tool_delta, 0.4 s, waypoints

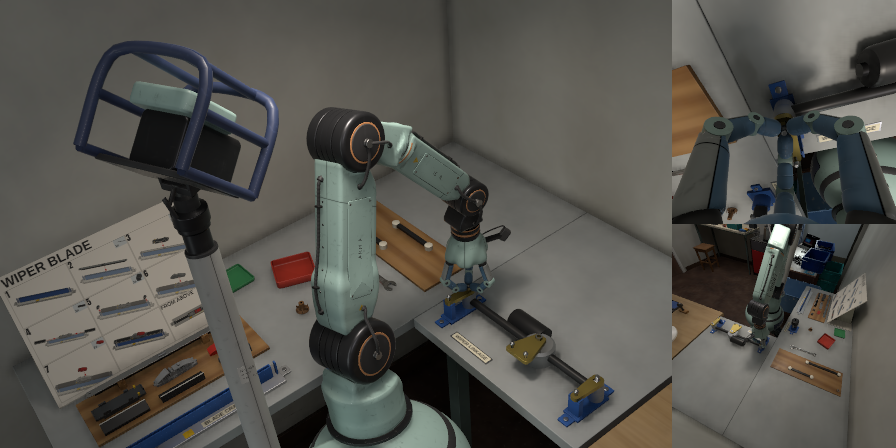R 134 1170 1302, 0 100 1, -20 1 -98, 9, tips 0 -13 133, 12 5 133, -9 7 133. Base. Camera 1227, -8 59 80, 99 13 0

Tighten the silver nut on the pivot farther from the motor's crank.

R500500501500500500508t500495500i504503500m496503500 B500500500
